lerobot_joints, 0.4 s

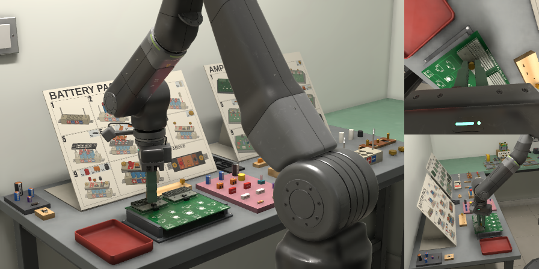R joints 7 43 89 0 48 -56, 538 -127 49, 0 0 -100, 75 -67 0, 12. Torso joints 434. Base. Camera -312 769 529, 60 -76 -27, -79 -62 -1
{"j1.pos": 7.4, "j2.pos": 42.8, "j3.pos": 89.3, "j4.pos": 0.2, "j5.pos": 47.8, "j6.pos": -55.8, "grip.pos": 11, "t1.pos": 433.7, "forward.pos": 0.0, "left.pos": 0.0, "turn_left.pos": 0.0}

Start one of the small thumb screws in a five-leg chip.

{"j1.pos": 7.3, "j2.pos": 43.4, "j3.pos": 89.4, "j4.pos": 0.2, "j5.pos": 47.0, "j6.pos": -55.8, "grip.pos": 7, "t1.pos": 433.6, "forward.pos": -0.1, "left.pos": -0.2, "turn_left.pos": 0.0}
